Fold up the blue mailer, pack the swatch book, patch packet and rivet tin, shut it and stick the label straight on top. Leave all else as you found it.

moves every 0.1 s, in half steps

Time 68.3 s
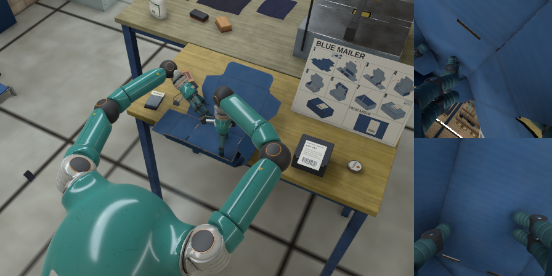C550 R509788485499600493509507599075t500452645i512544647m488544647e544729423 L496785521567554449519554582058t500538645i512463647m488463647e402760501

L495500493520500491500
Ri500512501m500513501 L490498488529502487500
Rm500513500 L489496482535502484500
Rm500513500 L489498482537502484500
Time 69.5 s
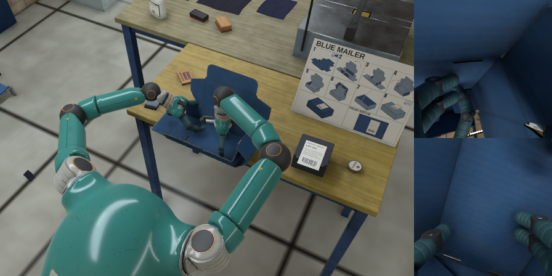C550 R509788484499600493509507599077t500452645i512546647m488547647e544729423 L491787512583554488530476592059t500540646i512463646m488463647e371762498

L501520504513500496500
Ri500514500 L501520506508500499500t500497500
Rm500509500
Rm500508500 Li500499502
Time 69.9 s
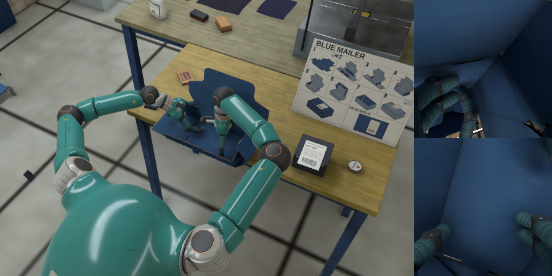C550 R509788484499600493509507599079t500452645i512546646m488551646e544729423 L491787512585552490529470591058t500538646i512464646m488463647e370763497

Rm500507500
R499528504m500506500 Li500498502
R497510504i500514500 L503522509
R491486503m500505501
R490454500i500512499m500500501
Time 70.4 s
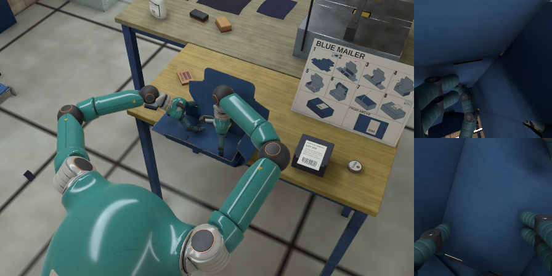C550 R508787484499600491509509599086t500452645i512556647m488555647e543729424 L491786512585552490529470591058t500538646i512463646m488463647e370763497

R491422492i500497499m500493500 Li500498502
R496406477498500500500i500490500m500492500e499448484
R506406465498508500500i500489500m500493499e512446470
R523424451502532502500e535454451 Lt500498499
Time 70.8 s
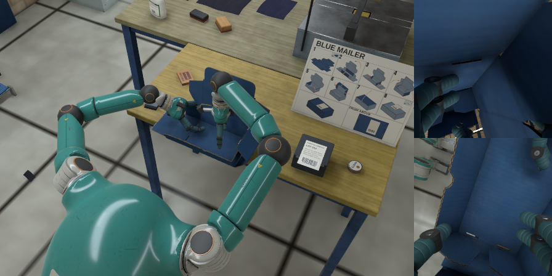C550 R508768479499599489511511599080t500452645i512550646m488548647e543719421 L491786512585552489529470591058t500538646i512463646m488463647e370763497

R539448444504558503500i500496500m500498500 Li500498502
R547470443506574503500
R550486446508582501500 Lt500499500
R550494448508584501500e551486418 L501522506506498501500
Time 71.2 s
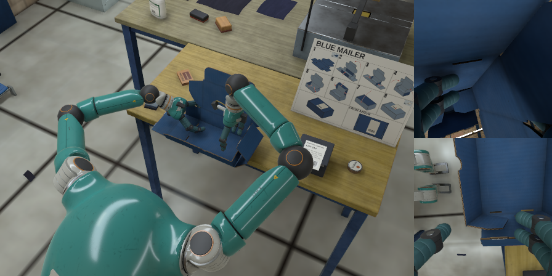C550 R517760467494600497559506581078t500452645i512547646m488546647e556714405 L491786512585552489530470591057t500537645i512463646m488463647e370763497

R547500452506582503500e543486418 L501522506508498501500
R539522454506582503500 L501520504510498500500t500499500
R529548461506580501500 L501520504513498498500i500498503
R519574471506574501500 L501520504513498498500
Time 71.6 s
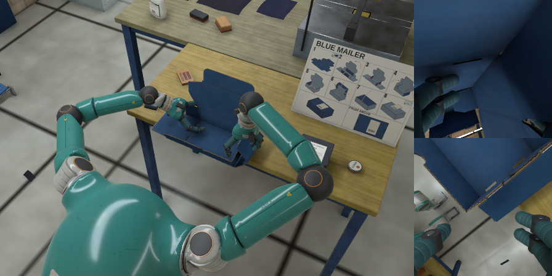C550 R525764456493600507595504532078t500452645i512547646m488546647e564713388 L490786511586551491529467590057t500538645i512464646m488463647e369763497

R507584481506562501500 L501520506510498500500
R498570500508534501500 Li500496502
R493548515510506500500 L503520509508498501500i500495502
R499526526516490499500
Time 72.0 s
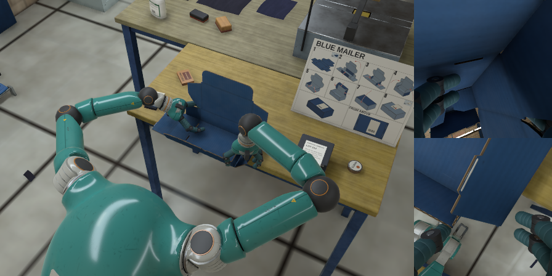C550 R525779456496599515600504505078t500452645i512547646m488546647e567718385 L490786511587550492528465589057t500538645i512464647m488463647e368763497

R509508530525482498500e507504481 Li500495501
R513498531533474498500 Li500495501
R510496526539470497500t500501501
R505496519543466496500 Lt500500499i500495501
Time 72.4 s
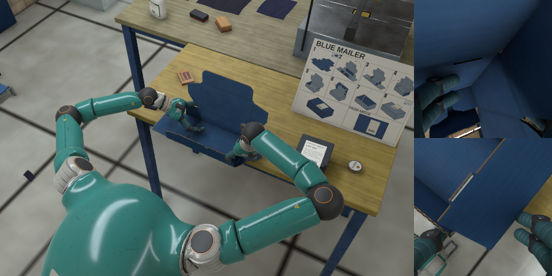C550 R526779462493593536597498523078t500451645i512547646m488546647e570720379 L490786511587549492528465589057t500538645i512464647m488463647e368763497

R501496514547460496500 Lt500500499
R499496514549458497500 Lt500501500i500494501
R498496514547458498500
R496498513538456503500t500502500
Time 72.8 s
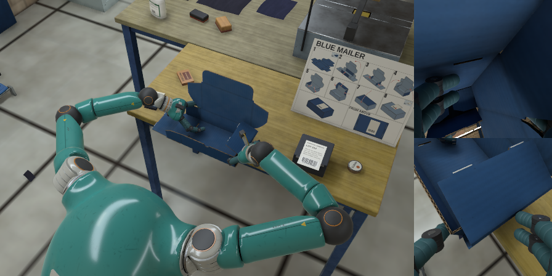C550 R526778465480575563586482548078t500452646i512547646m488546647e574725365 L491786512587549493528465589058t500539645i512464646m488463647e368763496

R496500513530456505500i500499501 Lt500499500
R497500516525460507500
R499500514523462508500 Li500493502
R500500512517472505500
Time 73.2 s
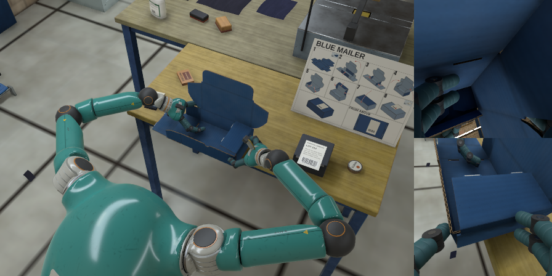C550 R524777468457561566568474568077t500452646i512547647m488546647e575730360 L491786512587549493527465589058t500538645i512464646m488463647e368763496

Lt500499500
R499502504502496500500i500499500
hold
Rt500502499
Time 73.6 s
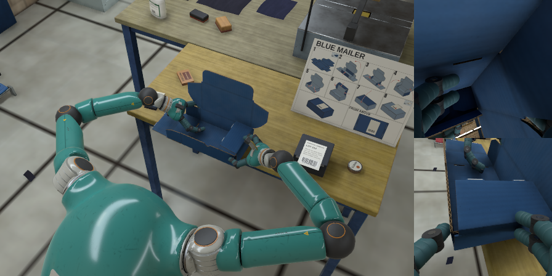C550 R524777468453558566565472571077t500452646i512547647m488546647e575732360 L491786512587549493527465589058t500538645i512464646m488463647e368763496

Ri500499499
R499502504492498497500e498488512 Li500492502
R499504508482498489500
R498510510480498488500t500502500
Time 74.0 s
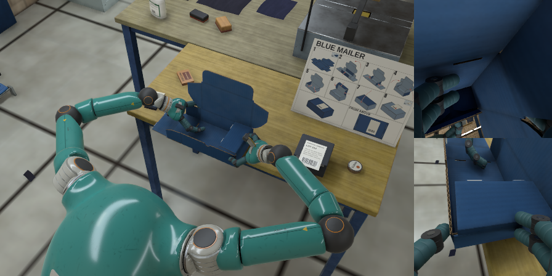C550 R524776469455565561562474573077t500452645i512546646m488546646e575730363 L490786512587549493527464589058t500538645i512464647m488463647e368763497

R501522508487498496500i500499500
R501530504491498503500
R501534504t500502501 Li500491501
R502536502i500500501
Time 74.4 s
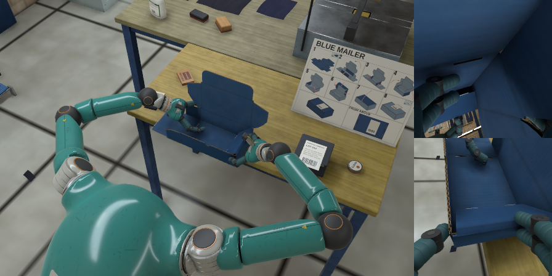C550 R524778469456566560562474574078t500452645i512545646m488549645e574730365 L490786512587549493527464589057t500538646i512464647m488463647e368763496

Rm500497502
R502530502491500504500i500501501m500496502
Rm500495502 Li500490501
R502526502m500494502
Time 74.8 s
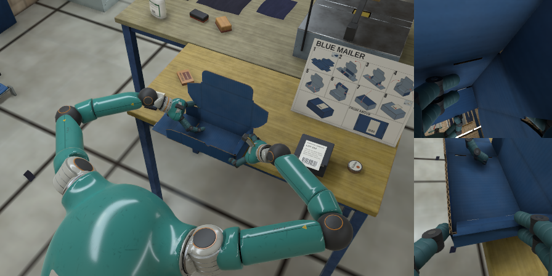C550 R524779469455566561562474574079t500452646i512545647m488551646e575730365 L490786512587549493527464589058t500538646i512464646m488463647e368763496

Rm500493502
Ri500502500m500492502
Ri500498500m500496501 Li500489501
Rt500506500i500496500m500494501 L501518508501500506500
Rt500507500i500494500m500493501 L494508519490498512500
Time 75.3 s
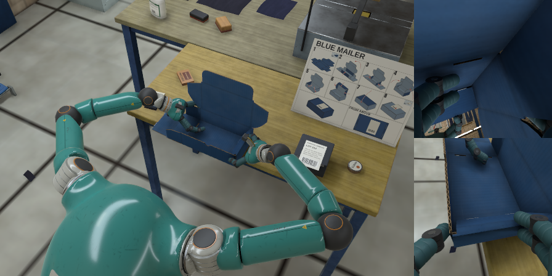C550 R524778469456566561562474574078t500453646i512545647m488550646e575730365 L491786512587549493527465590058t500538646i512463647m488463647e368763497

L482496531478498518500
Ri500495500 L462478542474498518500
Rt500503500i500496500m500495501 L446462549477500514500i500501500
Rt500502500i500497500m500496501 L434458551482500509500i500507499
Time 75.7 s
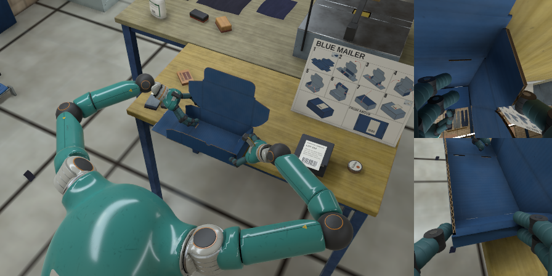C550 R524779470456566561562474574076t500454646i512544646m488550646e575730365 L483782520581557484529484594062t500538645i512454648m488463647e369759498

Rt500501500i500498500m500497501 L428462538486498508500t500501500i500508499
L436470507486498508500i500506499
Rt500500499i500499500 L451480477488496508500
Rm500498501 L469492456490496508500i500502500
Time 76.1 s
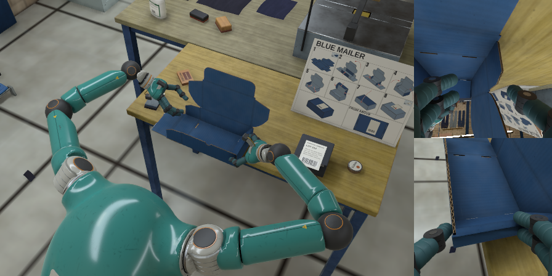C550 R524779470456566561562474574076t500454646i512544646m488550646e575730365 L469775522578560480528495596059t500538645i512462646m488463647e361753495

L484496454493496507500
Rm500497500 L494500477
L501502496498500502500
Rt500500501m500497501
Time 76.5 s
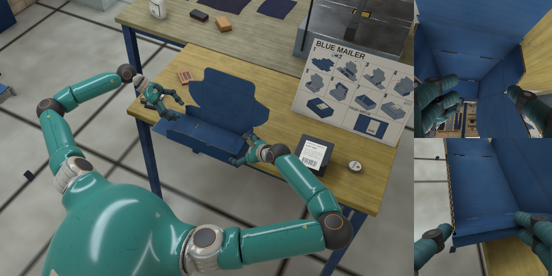C550 R524779470456566561562474574077t500454645i512545646m488550646e574730365 L466774515576561480526500597058t500538645i512463646m488463647e356750493

hold
hold
Rt500501500 L526504492496494501500t500498500i500502500m500503500
L554506481491486504500t500489500i500511500m500511500
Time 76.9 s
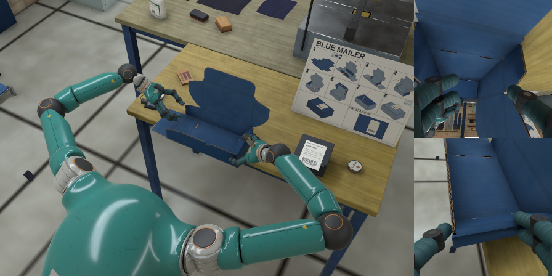C550 R524779470456566561562474574077t500453646i512545646m488550646e575730365 L468774514576562480525501597058t500538645i512463646m488463647e358750494

L579506469485478505500t500488500i500512500m500512500
L594506464483472505500t500488500i500512500m500512500
L598510461483472505500t500488500i500512500m500512500
L597514460485476505500t500488500i500512500m500511500e575496524
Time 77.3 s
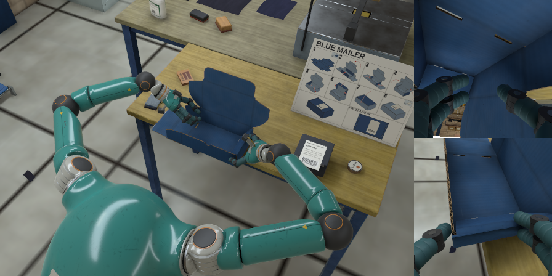C550 R524779470456566561562474574077t500453646i512545646m488550646e575730365 L484775508577563486509512599033t500526646i512475647m488475647e370751499

L588522461487482506500t500494499i500505499m500505499e572500519
L577528465491488503500t500497500i500503500m500503500e571514513
L571536468t500495499i500504499m500504499e566524508
L567540467t500488496i500509497m500510497e560522505
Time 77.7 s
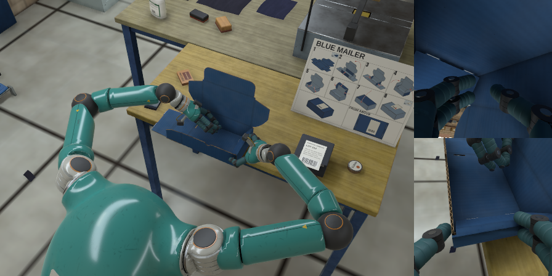C550 R524779470456566561562474574077t500453646i512545646m488550646e574730365 L504781498576564489497519598016t500516645i512484646m488484646e386754502

L563540467500498502500t500498500i500502500m500502500
L558534470t500503501
L547524476
L536516480
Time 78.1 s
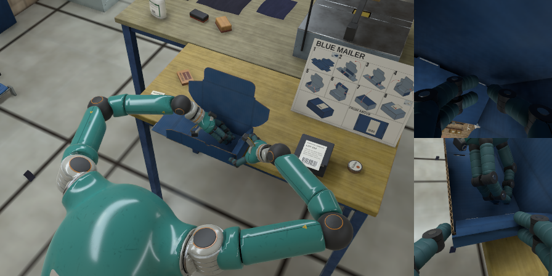C550 R524779470456566561562474574077t500453646i512545646m488550646e575730365 L517788491576565490496519598011t500514645i512486646m488486646e398758502

L529510485
R500522500 L523508488
R504508501500498510500 L513504494
R506496501509496520500
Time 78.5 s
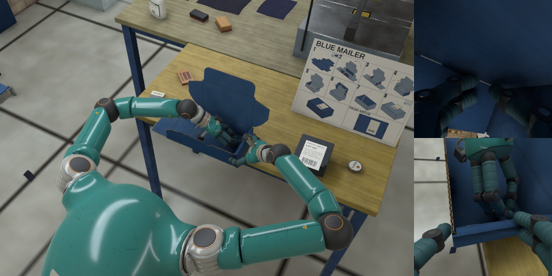C550 R524779469454564561562474574078t500453646i512545646m488551646e575731364 L521790488576565490496520598012t500515645i512486646m488487646e403759501

R506496501519494528500t500502500i500497500m500496501 Lm500498501
R504500499527494533500t500503500i500497500m500496500
R506506499526496535500
R506510499522496534500t500502500 Lm500497501
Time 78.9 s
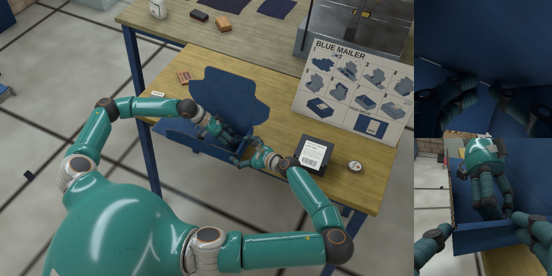C550 R525778470439541568565476572074t500454646i512542646m488548646e576741359 L521789488576565490496519598012t500515645i512486646m488487646e403759502

R504510501518496534500
R502508500515496531500t500501500m500499500e497582491
R498506502509498520500i500501500e495566493 L507500495m500497501
R493504503 L514498492m500497501
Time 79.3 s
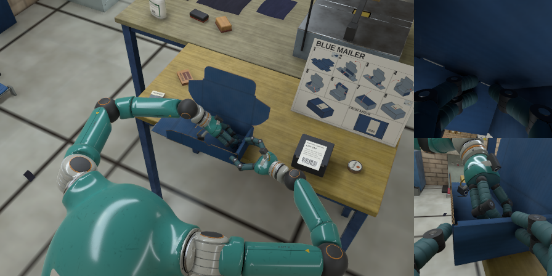C550 R526778470431520570567481572074t500454646i512542646m488548646e576757356 L522790488576565490496520598012t500515645i512486646m488486646e404759501

R493504503
L505500497m500495502
Rt500500499m500498501 Lm500493503
Rt500499500 Lm500492503
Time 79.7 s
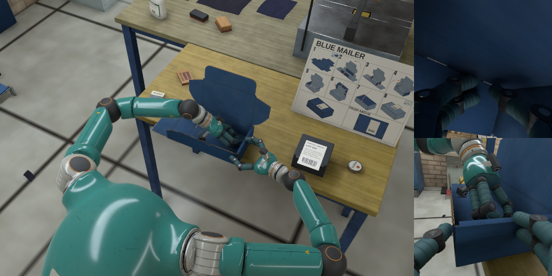C550 R525779470432519570568481571075t500454645i512544646m488549646e576758356 L523789487576565490496519598011t500515645i512486646m488489645e405759501

R494502501500498502500t500500501 Lm500491503
R494502501506498513500e494544499 Lm500490503
R494502501510498524500t500501500 Lm500489503
R492500501509498518500e486564498 L507498493m500489504
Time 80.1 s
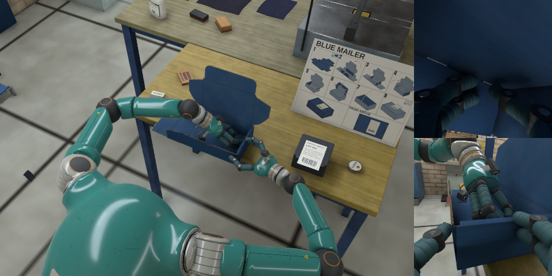C550 R525778470430510571570485570077t500453646i512544646m488550646e574766355 L523789488576565490496519598011t500515645i512486646m488489645e405759501

R487500502i500499500e491536503 L510496488m500488504
R484500501e495520505 L513496486
R481500503 L515498486m500486504
R481500503 L512496488m500483505
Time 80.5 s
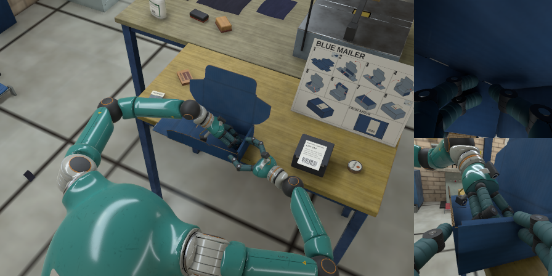C550 R525778470431507572571485569078t500454645i512545646m488552646e573771354 L524789486576565490496519598009t500515645i512486646m488492644e406759501

Rt500501500i500500501 Lm500481506
Rt500499500i500501501m500493501 Lm500478507
Rm500492501 Lm500477507
Rm500490501 Lm500475507
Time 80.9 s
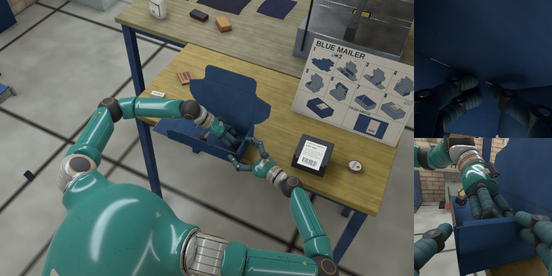C550 R524778470432506573571485568079t500453645i512546647m488553646e573771353 L524789486576565491496519598009t500515645i512486646m488493644e406758501

Rm500489501 Lm500474507
R500500500500500500500m500488501 L500500500500500500500m500473507
Rm500487501 Lm500471507
Rm500489501 Lm500476505
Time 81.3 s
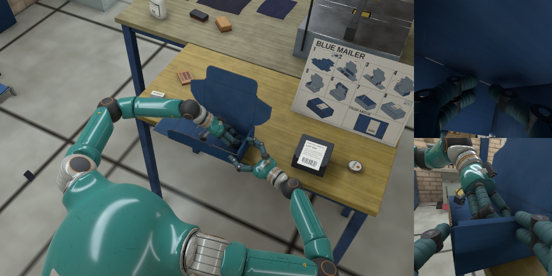C550 R525778469433506574573485567079t500452645i512547647m488548646e573771352 L524789487576565491495519598014t500515645i512486646m488484647e406758501

Rm500490501
Lm500481504
Rt500503500
R484500501498490500500 L508498487m500483503
R476500500498484502500t500504500 L511496482498504498500
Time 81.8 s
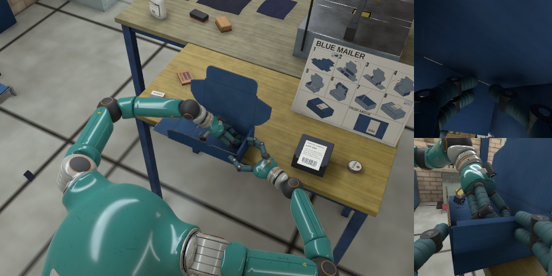C550 R525778469433506574572485567079t500450645i512547647m488547646e573771352 L524789487575565491495519598014t500515645i512486646m488482648e406758501

R474500499498484502500 L511496482m500484503
Rt500504500
Rt500501500m500488501 Lm500482504
L510498490
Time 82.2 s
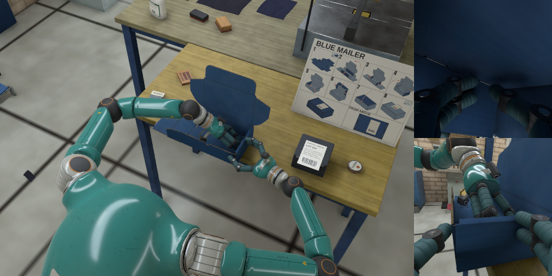C550 R524778469430507571570486570077t500454645i512547647m488549646e573771353 L524788486576565490496520598012t500515645i512486646m488486646e406759501

R483502503498492500500t500499500m500487501
R483500503491494482500m500486501e507474516 L508498491m500481505
R483496503481496458500e516428521 L507500493
R483492505474496451500m500486501e519398530
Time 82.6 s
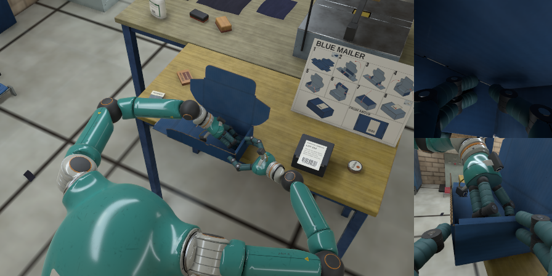C550 R524778469435526571568479570078t500452645i512547647m488548646e575763354 L524788486576564490497520598012t500515645i512486646m488486646e405759501

R483492503474496455500m500486501e512398535
R483492503473498461500i500499500m500486501e503416539 L508500491
R481492505472498462500 Lm500481505
R483500505479498472500i500498500
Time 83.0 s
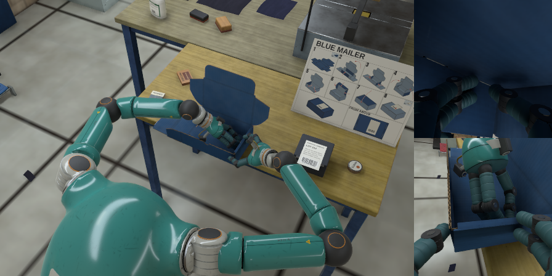C550 R524777469449557565564474572078t500452645i512548646m488545647e576743360 L523788486576564490497520598013t500515645i512486646m488485647e405758501

R485512503488496486500m500488500
R485520503493496493500i500497500 L512500492
R485526503493494493500 L512498492
R483532503489494492500m500490500
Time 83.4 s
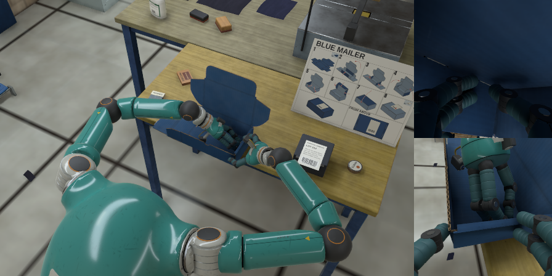C550 R524778469455562564563471572078t500451645i512548645m488545647e576741362 L523789485576565490496520598012t500515645i512486646m488486647e405758501

R483540503487494496500t500502500i500496501 L509498494
R486542501488494498500m500490500 L509500494m500480504
R487540502487494502500i500494503
R492520501489494506500i500492503m500489500 L505500497
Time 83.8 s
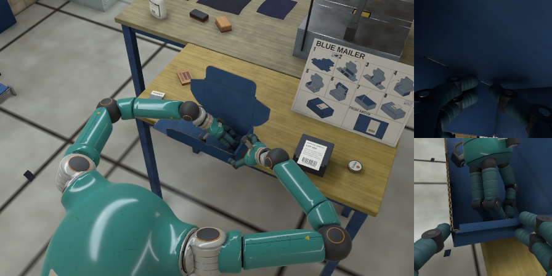C550 R524779469457563565563469571079t500452645i512551645m488547647e576741363 L523789485576564490496519598012t500515645i512486646m488486647e405759501

R496496499494492511500i500491503 L500498500
R498488500i500490502 L498496500
R496490501497496506500
Rt500501500m500496500 L501498496m500488502
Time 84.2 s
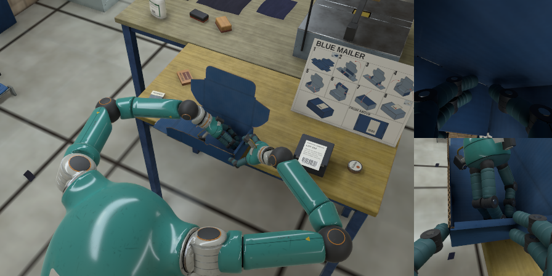C550 R524777469453561564563472573074t500451645i512544648m488540646e576741362 L522789486576564490497520598016t500515645i512486646m488478649e404758501

R493498503498496502500t500502500m500498500 Lm500490501
Rm500499500 Lm500492501
Rt500504501i500498500m500501501 Lm500494501
R492500499500496500500m500502501 L501500492500498500500m500495501
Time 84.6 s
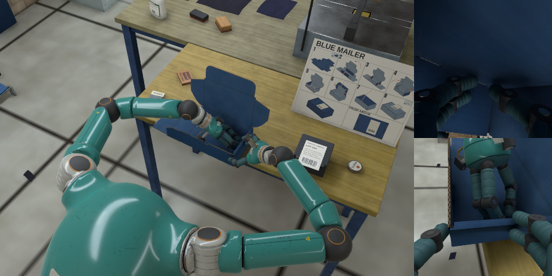C550 R524777469452562563562473573074t500451646i512544648m488540646e576741362 L522789486576564490497520598016t500515645i512486646m488479648e404758501

R491500492500494500500t500504500i500499499m500504501 L498500487500496500500m500496501
R494500491500494500500m500504501 L494500491m500496501
R499498492i500499499m500505501 L490500498m500497501
R502494490t500502500m500505500 L482492507m500498501
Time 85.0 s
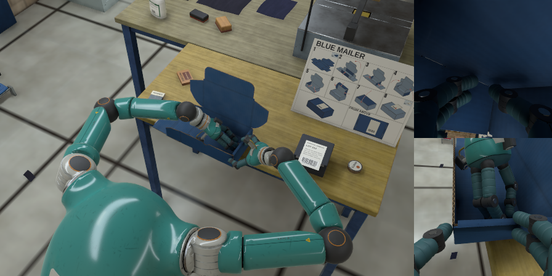C550 R524777467451562562561473575073t500454646i512544647m488543647e576741361 L521789485576564491495520598016t500515645i512486646m488478648e403758501

R502490486t500501500i500501500m500504500 L473482513m500502500
R502492488t500499500i500502500m500502499 L478484510m500506498
Rt500498500 L489494502m500507498
R500500500i500502500
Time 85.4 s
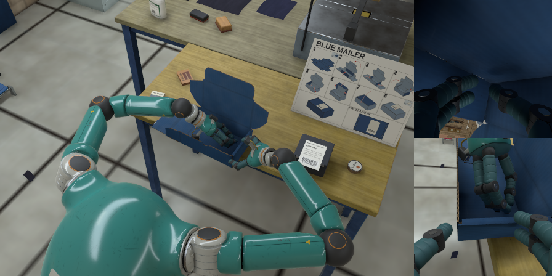C550 R524775465451562561560473575076t500453646i512545647m488547647e576740359 L517786486576564491495520598014t500515645i512486646m488483647e399757502

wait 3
Lm500501500
L500498498
hold
hold
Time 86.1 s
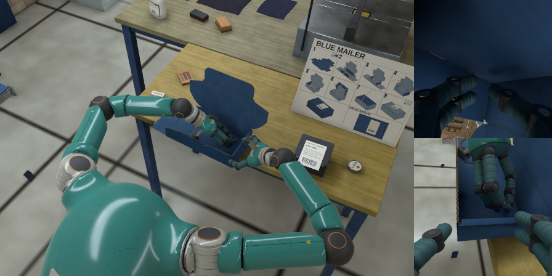C550 R524775465451562561560473575077t500453646i512546647m488547646e576740359 L517786486576564491495520598013t500515645i512486646m488485647e399757502

hold
R489504496501514492500t500506500i500494500m500494500 L484472509t500506501i500493501m500494500
R475500489502528486500t500512500i500488500m500488500 L464446520504506501500t500515501i500485501m500485500
R472470487502524490500t500512500i500488500m500488500 L441436522517528507500t500522500i500478500m500478500
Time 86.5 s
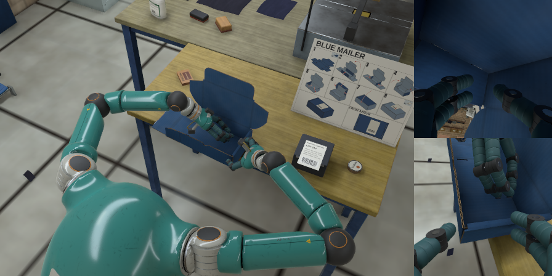C550 R522775464461563567566469568067t500458646i512541647m488542646e576737358 L513780489576564490497519598024t500521646i512480647m488480647e395753502

R477446490496514497500t500511500i500488500m500488500 L426438517530554514500t500526500i500475500m500475500
R479450516486510501500t500512500i500488500m500488500 L423442512537570519500t500527499i500472499m500473499
R473466546477512506500t500512500i500488500m500488500 L421450512541576520500t500526499i500472499m500472499
R470480564470512507500t500512500i500487500m500488500 L421462522545580520500t500528499i500472499m500472499
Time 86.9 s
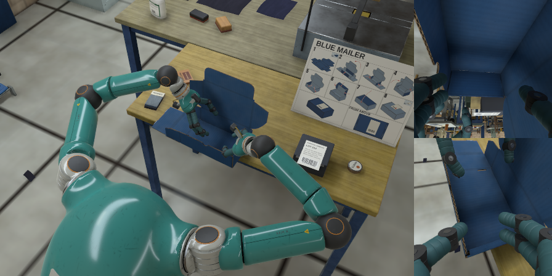C550 R516765469467571563574478563034t500474646i512525647m488526647e575735368 L494767492557579476548492587096t500557646i512444647m488444647e389743502

R470490568468512508500t500512500i500488500m500488500 L423478533545580520500t500528497i500476498m500475498
R470498566470514507500t500503499i500497499m500498500e470492610 L426498548545578520500t500524493i500474492m500474492
R470508564473514505500t500510496i500492497m500492498e464490599 L429512558545578520500t500516493i500481492m500481492
R473526558479510504500t500501500i500499500m500498500 L429520565545578520500t500509494
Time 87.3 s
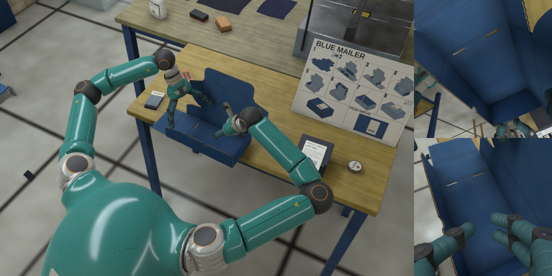C550 R509766483468581549581496559015t500484644i512516645m488517646e569734392 L477767504530593480590479539126t500585640i512416640m488416640e390738502

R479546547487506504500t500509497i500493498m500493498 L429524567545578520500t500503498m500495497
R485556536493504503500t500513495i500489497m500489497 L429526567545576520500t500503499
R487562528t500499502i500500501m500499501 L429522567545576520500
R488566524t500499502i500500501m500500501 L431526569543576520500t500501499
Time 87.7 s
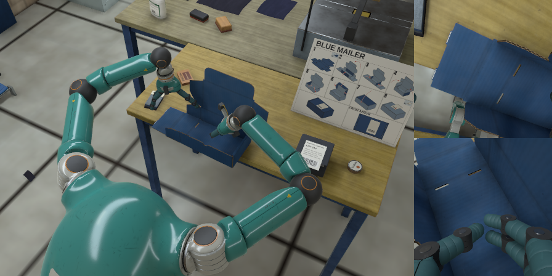C550 R506779491468583545582501557003t500490643i512511645m488511645e564739402 L461772519510599501597490477126t500589638i512413639m488413639e387736502

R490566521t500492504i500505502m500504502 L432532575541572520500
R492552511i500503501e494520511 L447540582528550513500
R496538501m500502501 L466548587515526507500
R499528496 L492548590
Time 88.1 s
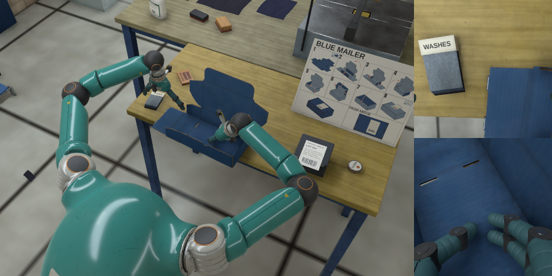C550 R505788493468583547582500557011t500485645i512514646m488512645e563744404 L451781538505598517585505447126t500588637i512413639m488413639e380738501

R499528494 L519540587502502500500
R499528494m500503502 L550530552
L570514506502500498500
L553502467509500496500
